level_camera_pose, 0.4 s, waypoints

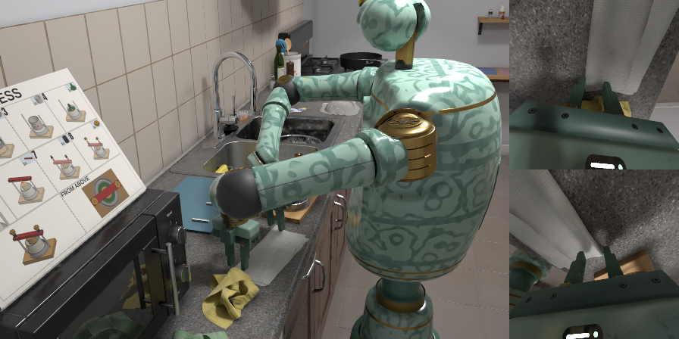R 36 696 1236, 13 98 12, -66 0 75, 33. L -68 696 1045, 0 100 -1, 83 -1 -55, 31. Base. Camera 726, -1 39 92, 100 4 0
R509674559513598512434500575033 L483674511500600499583499445031 B500500500

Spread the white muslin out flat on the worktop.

R509676558 L483677511500600499583499445031
